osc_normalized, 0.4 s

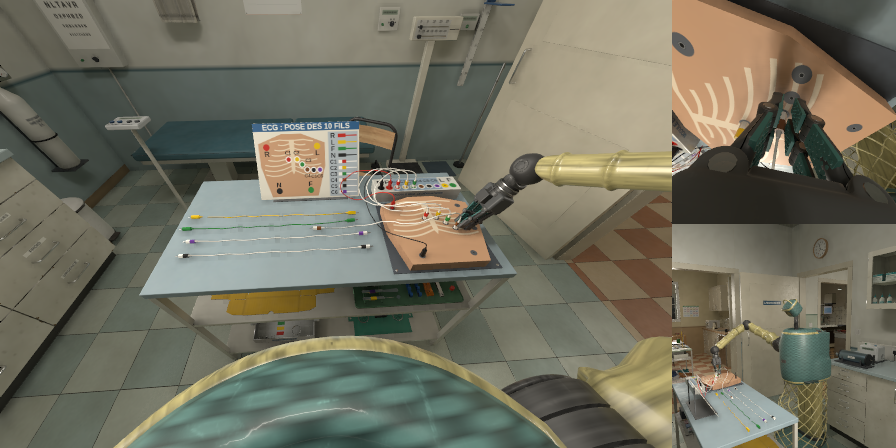R 600 -531 889, 4 40 -92, -100 7 -1, 14. Base. Head -8 47. Camera 128 -12 1455, 68 -9 -73, -14 -99 0

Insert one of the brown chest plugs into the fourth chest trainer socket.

[0.000, -0.001, 0.050, -0.015, 0.002, 0.006, 1.00, 0.000, 0.000, 0.000, 0.000, 0.000]
